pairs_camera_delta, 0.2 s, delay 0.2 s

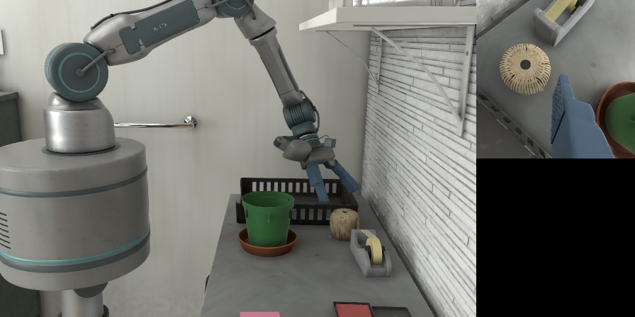R 229 106 1268, 24 92 -30, -91 10 -41, 90. Camera 518, 0 -97 -24

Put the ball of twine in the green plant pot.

position x=+12 y=+43 z=-14 rotation rx=+0.0 ry=+0.0 rz=-0.1
